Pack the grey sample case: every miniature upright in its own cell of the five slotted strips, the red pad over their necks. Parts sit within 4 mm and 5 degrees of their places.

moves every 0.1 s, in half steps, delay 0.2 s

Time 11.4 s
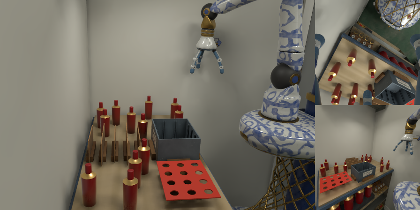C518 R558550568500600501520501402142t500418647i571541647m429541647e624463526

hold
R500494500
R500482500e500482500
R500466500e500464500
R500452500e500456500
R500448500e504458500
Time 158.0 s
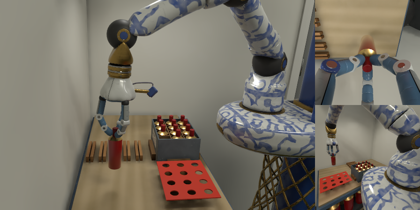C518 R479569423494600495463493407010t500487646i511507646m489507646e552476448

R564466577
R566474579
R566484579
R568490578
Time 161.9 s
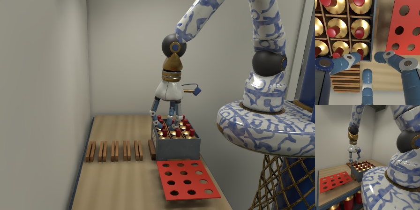C518 R514579457497600500470499405027t500478647i519510647m481511646e570455465

R537500410500462498500
R535500414500464498500
R528504430500470498500
R519508453500480498500
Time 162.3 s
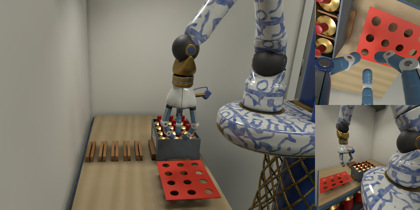C518 R522578437499600500498500400027t500478647i519511647m481511646e574456459

R509508477498490498500
R504508494
R500506500
R500502500
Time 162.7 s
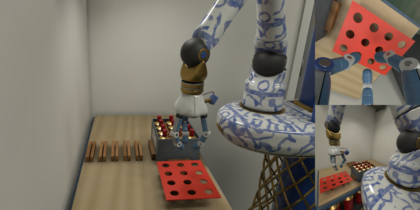C518 R527580426500600500514500401027t500478647i519511647m481511646e575457455

hold
hold
Rt500499500i500501500m499501500
Rt500486503i511507503m488507503
Rt500457504i537522504m462522504
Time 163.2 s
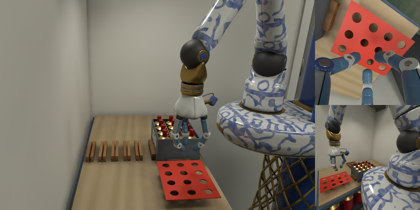C518 R527581426500600500514500401027t500478647i519511647m481511646e574458455

Rt500433492i557533495m445532495
Rt500432480i559534484m438536481
Ri545526477m455526477
Rt500477485
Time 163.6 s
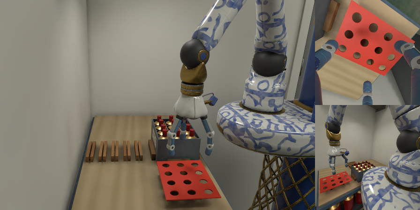C518 R527581426500600500514500401127t500425647i561535650m440535649e574458455

hold
Rt500491493
Rt500494494
hold
